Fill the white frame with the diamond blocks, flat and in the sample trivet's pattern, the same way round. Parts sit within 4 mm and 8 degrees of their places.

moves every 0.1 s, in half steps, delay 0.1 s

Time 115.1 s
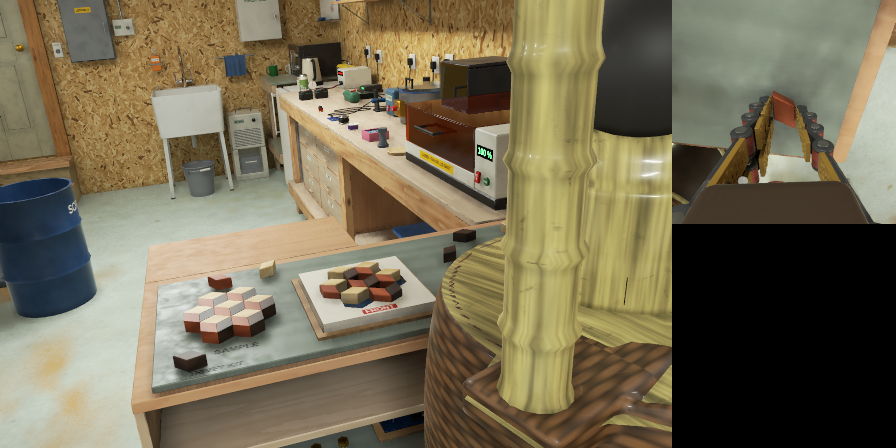C521 R609618490500600499590500544025e589458441

hold
hold
hold
R499480497
R498462496
R489450495
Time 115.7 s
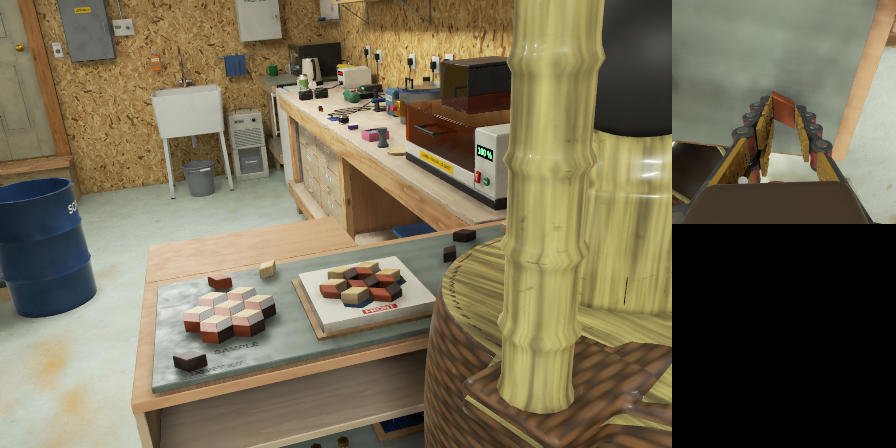C521 R609617490500600499590500544024e589457441

R475450490500502500500
R454458485499504502500
R434470483499504502500
R413484478500504500500
R399490474500504500500
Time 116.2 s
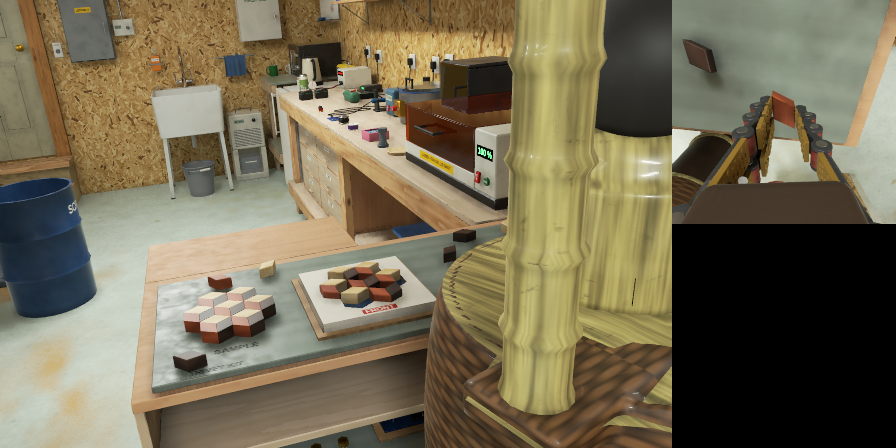C521 R597606487500600500591500541024e582447435

R396494471501504503500
R396496471501504503500
R397498470501504503500
R396496471501504503500
R396498471499506502500
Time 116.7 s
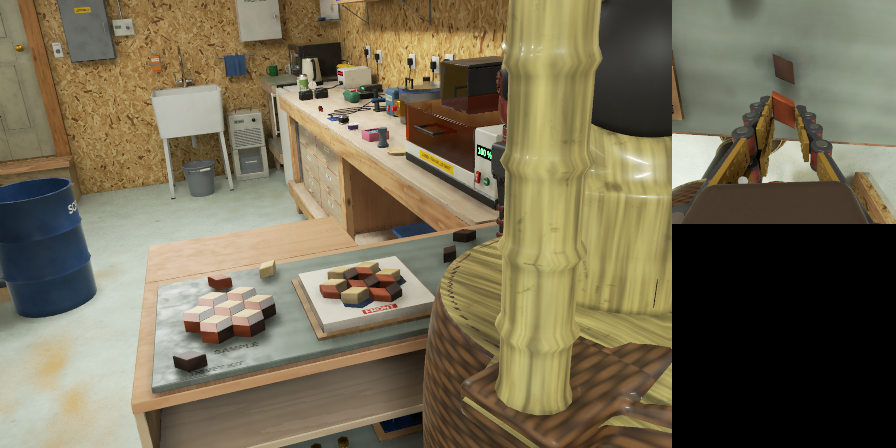C521 R569605479501600500593499538024e566443432

R393498472
R393498472499504504500
R395496473499504504500
R396496471501504503500
R396496471501504503500
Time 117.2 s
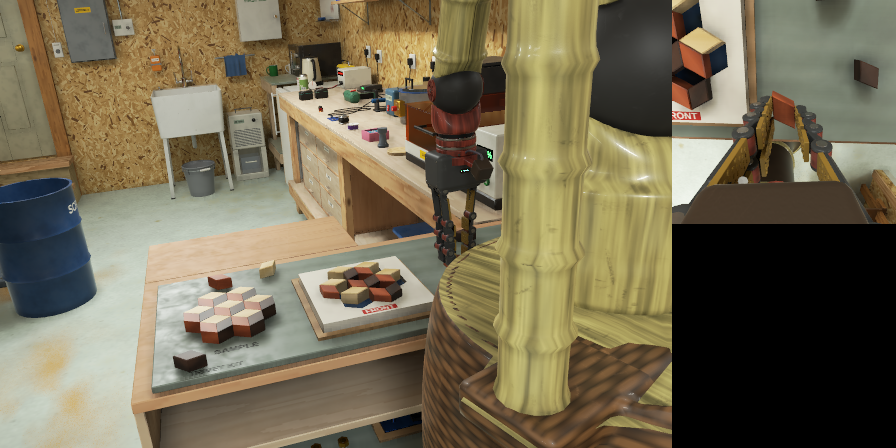C521 R540605472501600500594499534024e549441428

R393496472501504503500
R393498472499504502500
R395500473498504503500
R398502475499506504500
R411504477
